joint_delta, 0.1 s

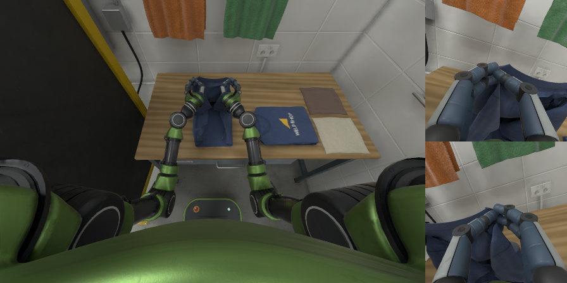R joints -9 5 109 70 -33 36, 695 -86 1063, 100 1 6, 2 -98 -19, 0, tips 0 -6 144, 12 4 146, -12 8 146. L joints -10 4 109 69 -32 37, 694 86 1063, 100 0 6, -1 -98 19, 0, tips 0 2 144, 12 -5 147, -12 -1 143. Torso joints 563. Base. Head 0 62. Camera 98 0 1550, 47 0 -88, 0 -100 0

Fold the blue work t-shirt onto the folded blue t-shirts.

R494440504617524355500t500517490i500486493m500486494 L492440503621526346500t500471479i500526485m500517489 B500500500
